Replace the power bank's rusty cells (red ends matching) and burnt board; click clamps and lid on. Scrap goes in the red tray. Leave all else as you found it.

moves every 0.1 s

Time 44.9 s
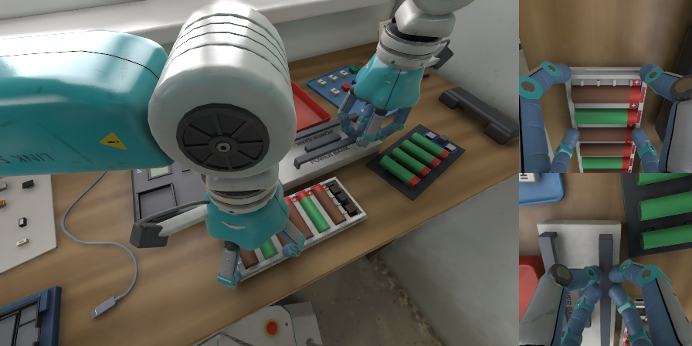C553 R542563320500600500468500405012t500488622i513500621m500513621r487500621e608491295 L497570278503600500406502535087t500550623i550500623m500450623r450500623e424517273 E493553

R500505499i463499465m501463466r536499467 Lm500501501r500500499
Lr500500499
Lr501500500
R500499500 Lr500500501
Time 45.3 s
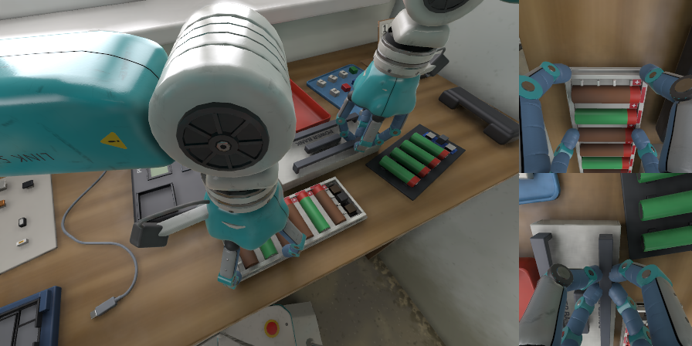C553 R541565319500600500468500405012t500488622i513500621m500513621r487500621e607492295 L497570278503600500406503535087t500550623i550500623m500450623r450500623e423517273 E493553

Rt500528479i463499466m501463467r536499468
Rt500522485i469499476m501470477r529499477 Lt500502500i502500501m500498502r498500501
Rt500508496i488500494m500488494r512500494 L499503499t500503500r497500501
Rt500499500i501500500m500501500r499500500 L499499499i502500500m500497501
Rt500498500i502500500m500502500r499500500 L499491499t500501500m500497501r497500500
Rt500497499i502500499m500502499r498500499 L499482499r499500500
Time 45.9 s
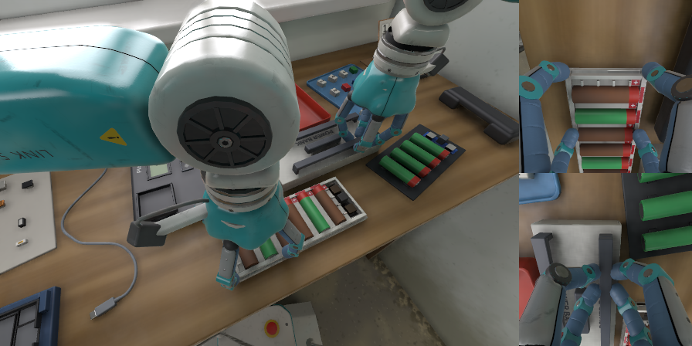C554 R541565319500600500468500405017t500485623i515500622m500515622r485500622e607492294 L497569278501600500406501534091t500552623i552500623m500448624r448500624e424516273 E493553

Rt500497499i503500499m500503499r497500499 L500477499m500499500
R500496499t500492500i508500500m500508500r492500500 L501478499m500501499r501500500
R500491499t500491501i510500501m500509501r490500501 L500485500m500501499
R500485500t500493501i507500501r493500501 L500492500
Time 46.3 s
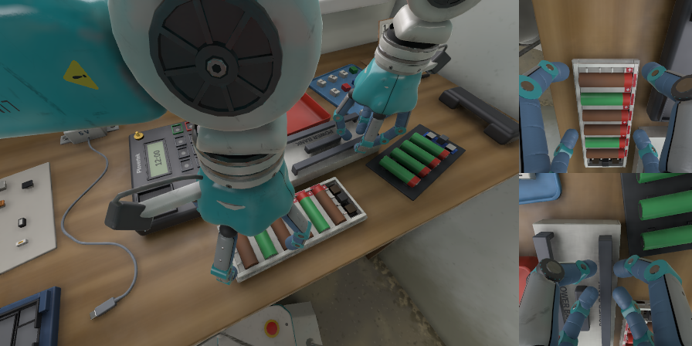C554 R541564319500600500468500405030t500478622i521500622m500521622r479500622e607491295 L497560278500600500406500535091t500552623i552500623m500448624r447500624e425514275 E493553

R500485500t500498501i503500501m500503501r497500501
R500488500 L500498499
R500493499
hold
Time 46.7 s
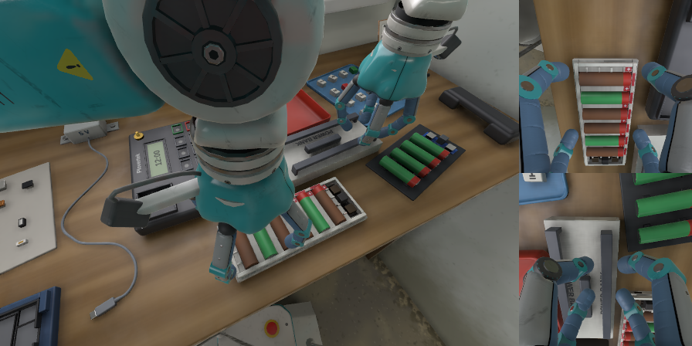C554 R541559319499600500468500405035t500476623i525500623m500525623r476500623e608489295 L497560278500600500406500535091t500552623i552500623m500448623r448500624e425514275 E493553

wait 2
Lt500501500i503500500m500499500r498500500
Lt500506501i510500500m500494501r488500499
Lt500513501i528500495m500486501r476500497
Lt500516500i535500490m500482500r466500490
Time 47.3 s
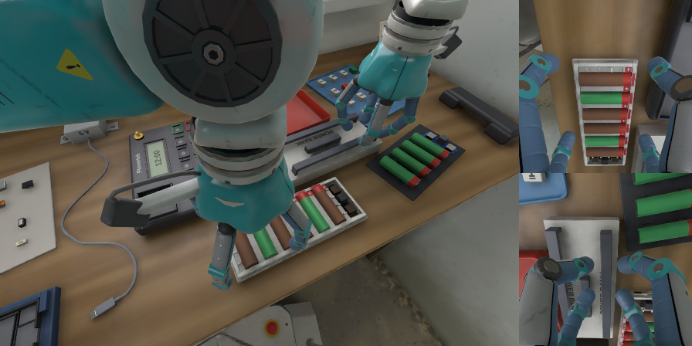C554 R542559319500600500468500405035t500476623i525500623m500524623r476500623e608489295 L497560278500600500406500535109t500561624i569500622m500439625r432500623e425514275 E493553

Lt500514499i530500489m500485499r469500488
Lt500509499i518500490r481500490
Lr490500493
Li506500495r494500495
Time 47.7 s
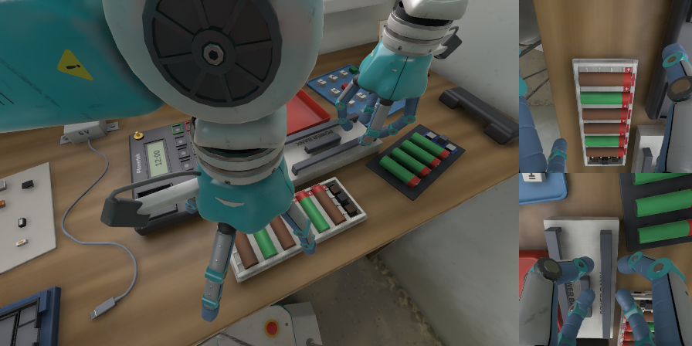C554 R542559319500600500468500405035t500476623i525500623m500524623r476500623e608489295 L497560278500600500406500535126t500573623i592500612m500427623r408500612e425514275 E493553

R500498499 Li504500497
R497497496 L500497499500502500500t500491500i504500497m500509500
R493494490 L498495498501507500500t500488500m500512500
R486492480500501500500 L494492496501514500500t500489499
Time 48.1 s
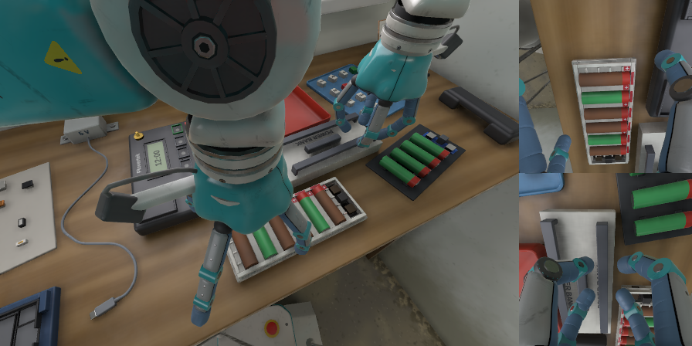C554 R540558316500600500468500405035t500476623i525500623m500524623r476500623e608489295 L496559278500600501409500541114t500564624i597500608m500437624r404500608e424513276 E493553

R477491469 L490490494501521501500t500491499m500510499
R471493461 L487491494501526502500t500493500m500510500
R469497458 L486496493501528502500t500494500m500511500
R470505459500501500500 L486502493501528501500t500495500m500511500
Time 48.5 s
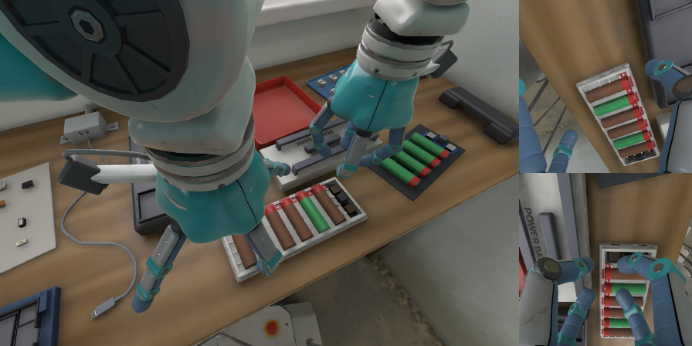C554 R527556300500600500467500405035t500476623i525500623m500524623r476500623e601493297 L490557275499600503431497572094t500555623i597500608m500448623r404500608e420508279 E493553

R474515463 L487507493501527501500t500494500m500511500
R480519471t500491500i508500500m500508500r492500500 L490508495501524502500t500493500m500504500
R487518481t500483500i517500500m500517500r483500500 L493507496501517502500t500492500m500505500
R493512490t500476500i524500500m500524500r476500500 L496504497500510501500t500492500
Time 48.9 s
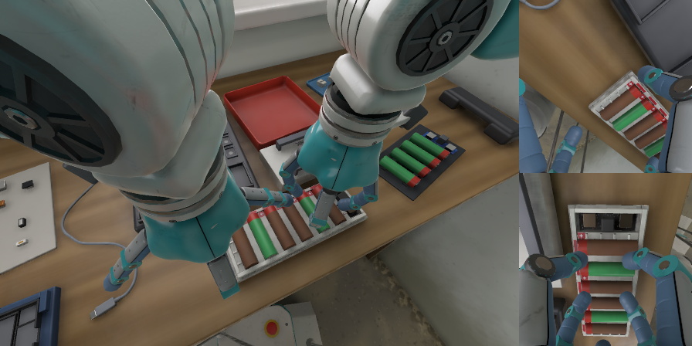C554 R520564289500600500467500406056t500465624i534500623m500534623r466500623e592501296 L486560273498600505456495590078t500547623i597500608m500455623r404500608e416505280 E493553

R497505496 Lt500502500i499500501m500505499r501500501
Lt500499500i495500504m500509499r505500504
Lt500499500i500500501m500501500r501500500
Lt500493499i498500502m500505499r502500501
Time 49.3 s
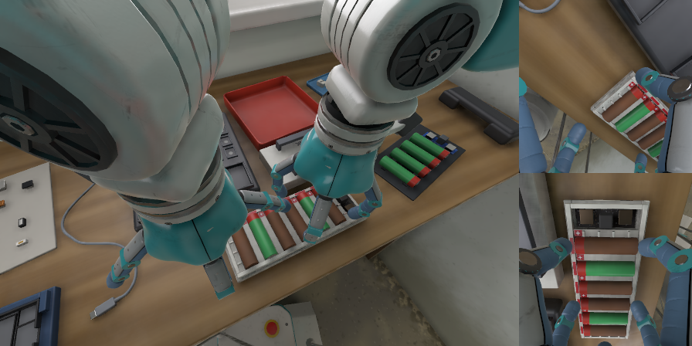C554 R519565289500600500467500406084t500451623i549500623m500549623r451500623e591503296 L486560273498600504458495591071t500545623i594500610m500461623r407500611e415505280 E493553

R500500499 L502500500t500499500i502500498m500498500r497500498
R500503499500501500500 L506502501501500500500t500498500m500497500r498500499
R500506499 L512504503502500501500r498500499
R501508499 L518507505503500501500t500499500
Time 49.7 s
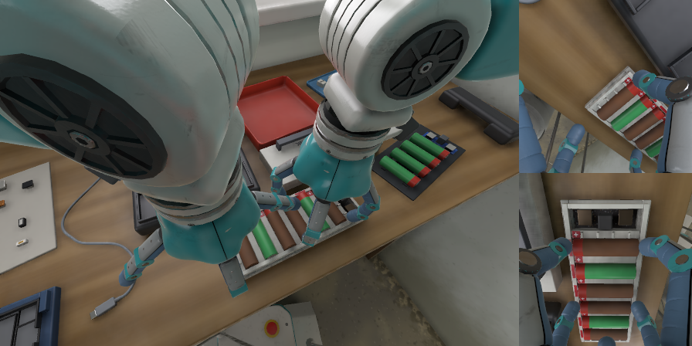C554 R519567289500600500466500406085t500451623i549500623m500549623r451500623e591503296 L490562274497600506458493590070t500542623i596500609m500459623r404500609e418505281 E493553

R501509499 L518509505
R500509499 L514511503502500501500
R500508499 L509513502
R501508499 L504513501
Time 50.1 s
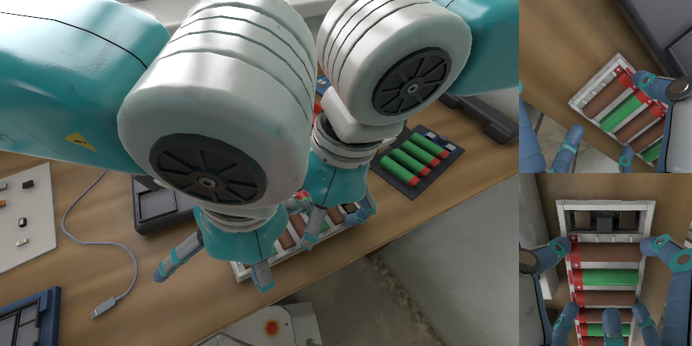C553 R519570289500600500466500406087t500450623i550500622m500550622r449500623e591505295 L495568276496600508458491590071t500542623i596500608m500458623r404500609e425508280 E493553

R501508499r501500501 L501512500499500499500
R501508499m500499501 L500510499
Ri499500501 L500506499499500499500
L500503499
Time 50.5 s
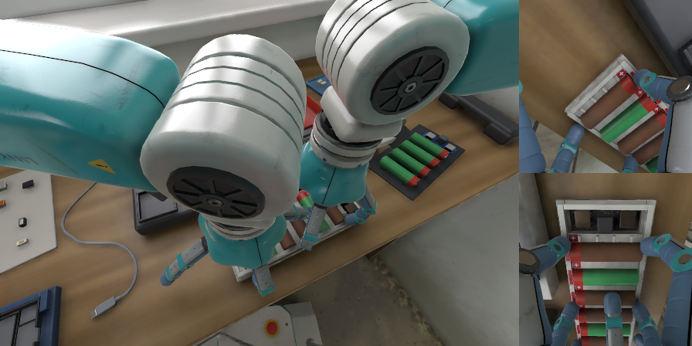C553 R519571287499600500467500406088t500449623i550500622m500550622r450500623e590506293 L495572273497600507457492590072t500543623i596500608m500458623r404500609e425510276 E493553

Rt500502500i499500502m500498502r502500501 L500501500499500500500
hold
Rt500503499i498500502
Rr502500501 Lt500499500m500504500
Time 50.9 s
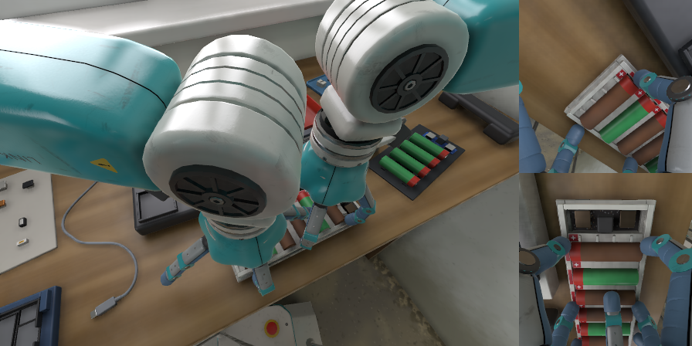C553 R519570287500600499467499406087t500449623i550500623m500550623r450500623e590506293 L495572273497600507457492590072t500543623i596500608m500458623r404500609e425510276 E493553

Lt500500501m500511500
Lt500489499i499500501m500514498r501500501
Rm500498501 Lt500473493i498500502m500533488r503500502
Rt500502501 Lt500475493i497500503m500527490r504500504
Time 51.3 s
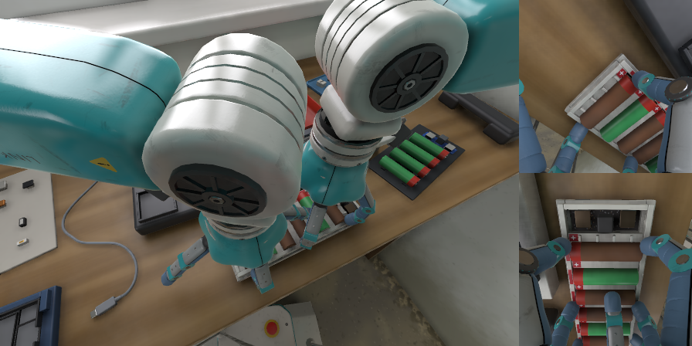C553 R519570287500600499467499406087t500450622i550500623m500550623r450500623e590506293 L495572273497600507457493590064t500541623i595500609m500464622r406500610e425510276 E493553

Ri498500502 Lt500475493i496500504m500529489r504500504
Lt500474493i495500504m500531488r505500504
Rm500497501r503500501 Lt500474492i495500504m500532487
Rt500503500i497500501 Lt500473492i496500503m500534486r502500502
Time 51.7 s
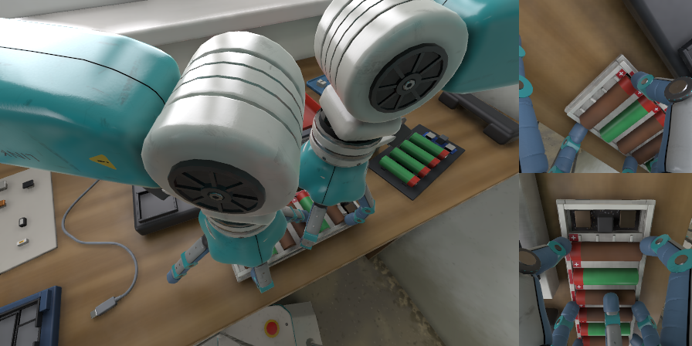C553 R519570287500600499467500406087t500450623i550500624m500550623r450500623e590506293 L495572273497600506457493590063t500540623i590500614m500464623r411500615e425510276 E493553

Rm500497500 L500501499500500500500t500472491i495500503m500535485
Rt500507500i490500500m500490500r510500500 Li496500503m500536484
Lt500471490i496500503m500537483r501500501
Rt500506500 L500501499502500501500t500470490i496500502m500538482
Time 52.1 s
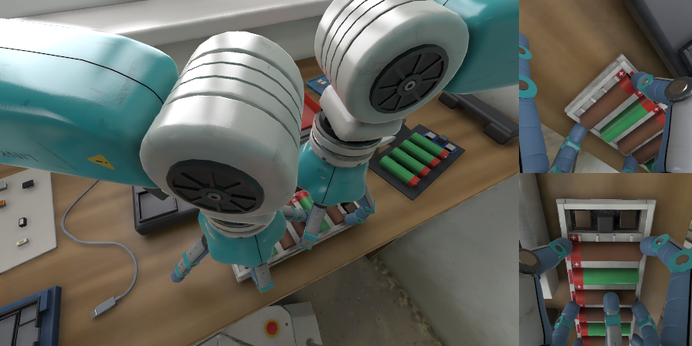C553 R519570287500600500467500406086t500451623i550500623m500550623r451500623e590506293 L495572273497600506457493590063t500540623i586500617m500464623r410500614e425510276 E493553

L500500499503500502500t500469489i498500501m500539481r502500501
Rm500491500 L500499499504500502500t500468488m500540480
L500499499505500503500t500467488i498500501m500541479
L500499499506500503500t500467487i497500502m500542478r501500501
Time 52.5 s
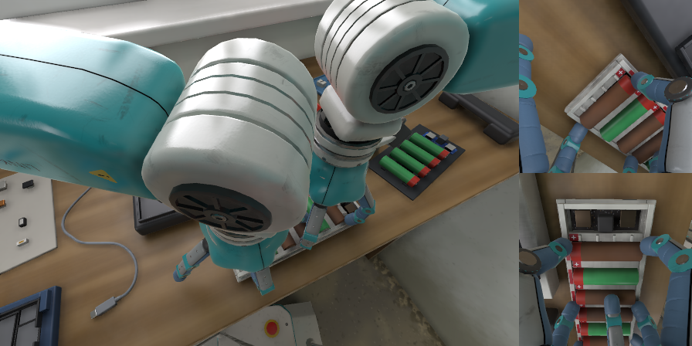C553 R519569289500600500466500406085t500451623i550500623m500550623r451500623e591505295 L495571276495599511458488590063t500540623i583500618m500464623r412500616e426509279 E493553

Rt500504500i492500500m500493500r507500500 L500498499506500503500t500466487m500543477
Rt500502500i495500500m500495500r505500500 L500499499505500503500t500465486i497500501m500544476
Ri496500500m500497500r503500500 L500500499503500502500t500465485i498500501m500545474
Rt500501500i497500500 Lt500464485i498500501m500546473r501500500
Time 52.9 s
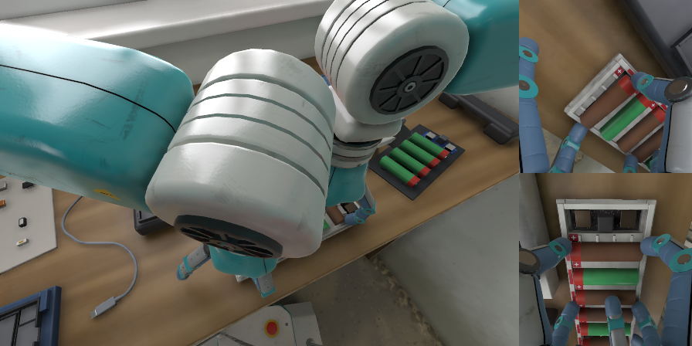C553 R519570287500600500467500406086t500450623i551500622m500550622r450500623e590506293 L495571273493599516458483589063t500540623i580500620m500464623r413500616e428510276 E493553

R500499500500500500500i497500501m500498501 L500499500500500500500t500463484m500547472
Rr502500501 Li498500501m500547470r501500500
Lt500462483m500549469r505500503
Rr502500500 Lm500550467r506500503
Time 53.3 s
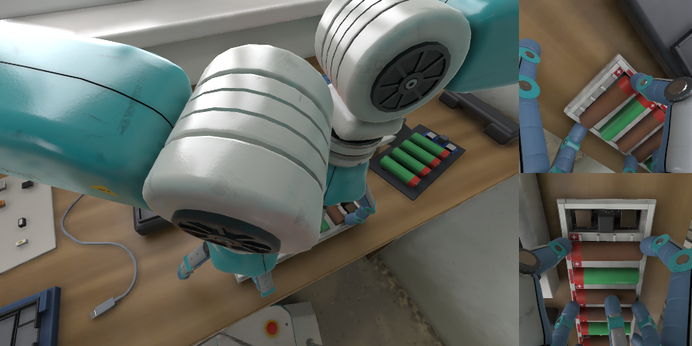C554 R519569289500600500466499406086t500450623i550500623m500550623r451500623e591504295 L495570276494599515458484589063t500539623i578500621m500463623r415500617e428509279 E493553

Lt500462482i499500501m500550466r506500503
Rt500502500i497500500m500496500r504500500 Lt500464484i499500501m500548470r504500502
Rt500505500i493500500m500492500r507500500 Lt500483495i499500500m500526491r502500501
Rm500493500 Lt500501500i500500499m500499500r500500501
Rt500503500i495500500m500495500r505500500 Lt500502500i501500499m500498500
Rt500502500i496500500m500496500r503500500 Lt500503500m500497500r499500500
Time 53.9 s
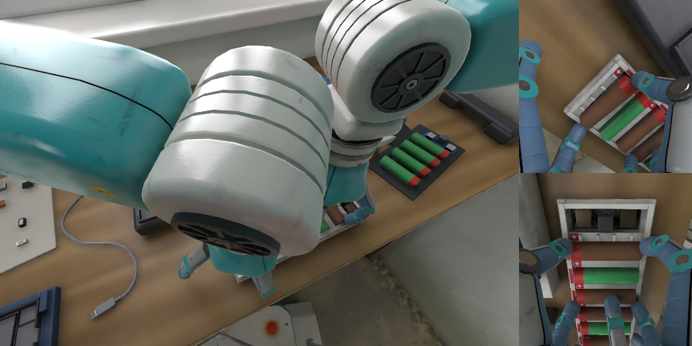C553 R519569289500600500466499406085t500451623i550500623m500549623r451500623e591504295 L495570276494599515458483589066t500542623i578500621m500463623r415500617e428509279 E493553

Rt500501500i497500500m500497500r502500500 Lt500501500i501500500r499500499
Ri498500500m500498500 Lr500500499
Rt500501500r501500500 Lm500498500r499500499
Ri499500500m500499500 L499499500499500500500r501500500
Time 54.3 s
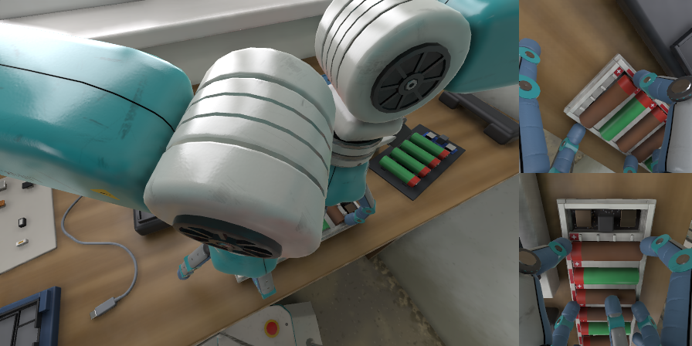C553 R519569289500600500466500406086t500451623i550500623m500550623r451500623e590504295 L495570276493599515458483589070t500543623i578500621m500460623r414500616e428509279 E493553

L499499501498500500500
Rt500501500r501500500 L499499501497500499500
L499499501496500498500t500498500
L498498501495500498500m500501500r501500501
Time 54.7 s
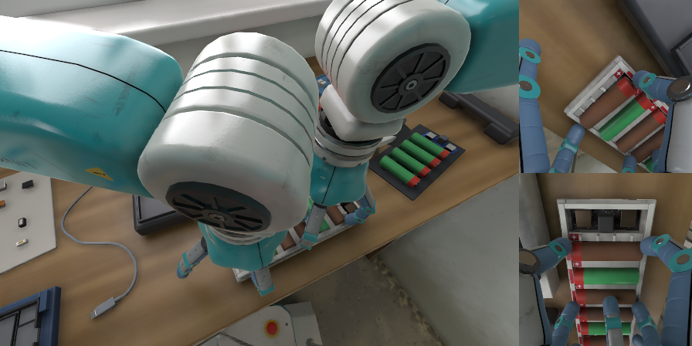C553 R519569289500600500466500406086t500451623i550500623m500550623r450500623e590504295 L495570276495599510458489590069t500542623i578500621m500459623r415500616e426509279 E493553

Rr502500500 L499498502495500498500t500499500
Ri498500500m500497500 L499498502495500498500t500499501i510500494r491500494
L499499501497500498500t500495501i518500488m500505500r489500492
Rm500498500 L500499500498500499500
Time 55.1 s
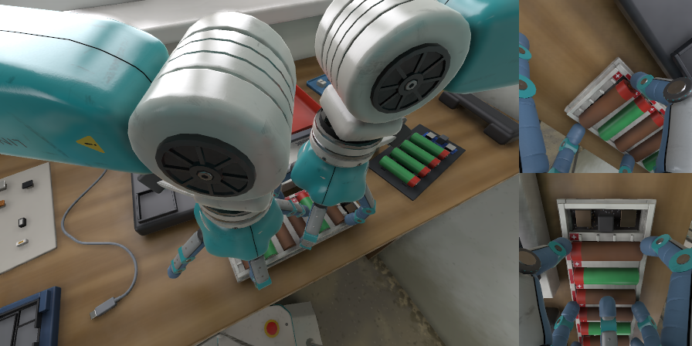C553 R519569289500600500466500406086t500450623i550500623m500550623r451500623e590505295 L494570277498600504458495591065t500539623i590500614m500460623r407500611e424509279 E493553

Lt500495500m500500501
Rr501500500 L500499500t500498500m500502500
Rm500499500 Lt500495499i500500499m500508499r501500500
Ri499500500 Lt500491498i497500503m500513497r504500503
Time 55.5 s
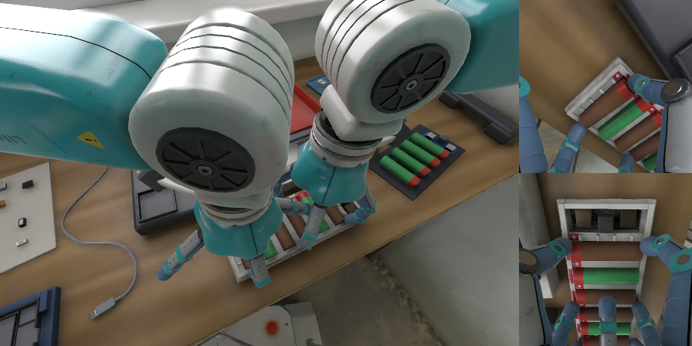C553 R519569289500600500466500406086t500450623i550500623m500550623r450500623e591505295 L495570277498600504458496591062t500537624i595500610m500462623r405500610e423509279 E493553

Li495500504m500514497r505500504
Lt500488497i495500504m500515497r505500504
Lt500489497i495500504r505500504
R501497500t500501500i499500500m500499500r501500500 Li495500504r505500504
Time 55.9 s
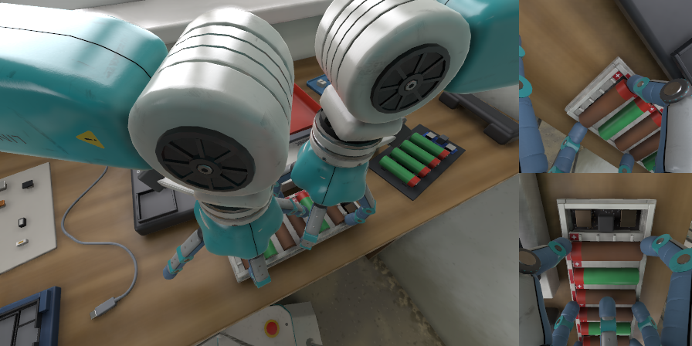C553 R519569289500600500466500406086t500450623i551500623m500550623r450500623e590505295 L495570277498600503458496591060t500536623i590500614m500463623r411500614e423509279 E493553

R501494500t500499500i501500500m500501500r499500500 L500499499i494500504r506500504
R508489504t500498500i502500500m500502500r498500500 L500498499
R519485509r497500500 L500497499i495500503r506500504
R532484514t500498500 L501494499i494500503m500515496r506500503
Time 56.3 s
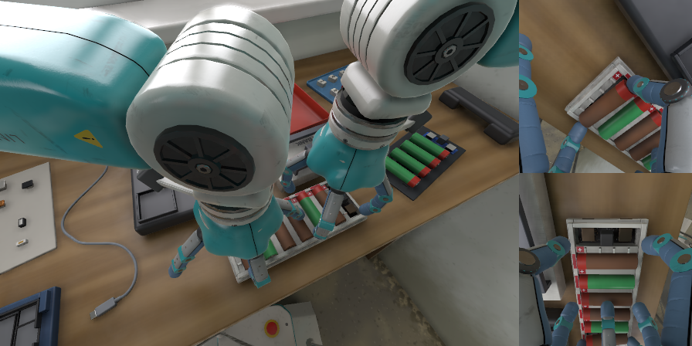C554 R525565292500600500466500406089t500449623i552500623m500552623r449500623e595501295 L495569277498600504458496591060t500536623i584500618m500463623r417500618e423509279 E493553

R543486519 L501491500
R549488522 L500487499i495500503
R550488523 L500484499i495500503r504500502
R544489520500500499500 L500481503
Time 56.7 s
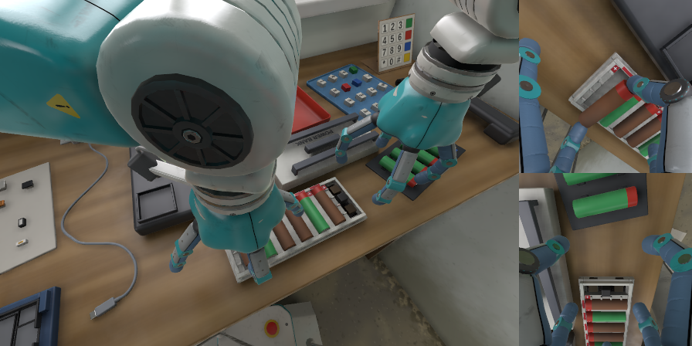C554 R545560301499600500466500406090t500448623i552500623m500552623r448500623e613490291 L495564277498600504458496591059t500536623i578500621m500463623r422500621e423507281 E493553

R537491517 L500478507501501500500
R525494511 L501478519501504500500
R512496505 L501480532501506501500
L501485545502507501500
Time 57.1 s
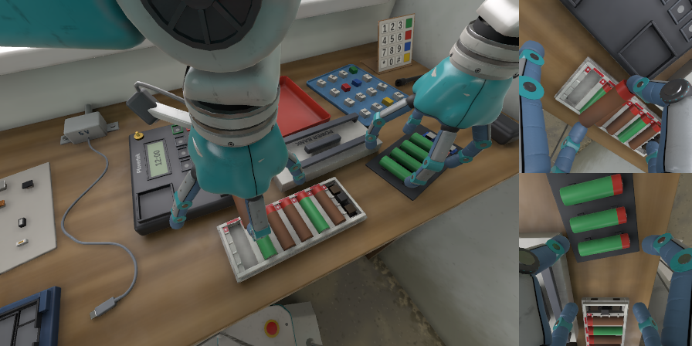C553 R554558305500600500466500406090t500448623i552500623m500552623r448500623e621484288 L495555287498600506464494593059t500536623i576500622m500463623r424500622e423501284 E493553

L501491552502508500500
L502496555502509500500
L502498555503509500500
L502498554503509500500
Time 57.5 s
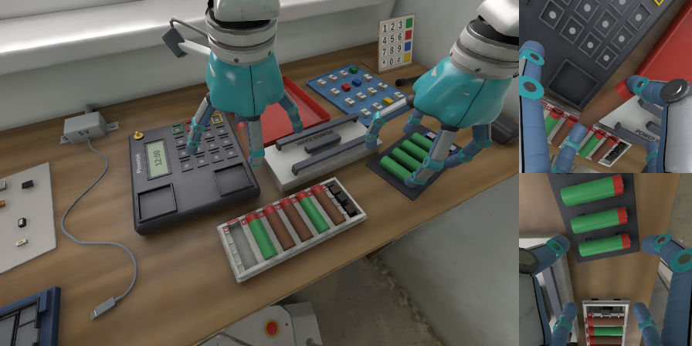C554 R554558305500600500466500406090t500448623i552500623m500552623r448500623e621484287 L496554311499600509476491597059t500536623i576500622m500463623r424500622e426493288 E493553

L501498554503509501500
L502499555503509501500
L502500554503509501500
L501506550502508501500
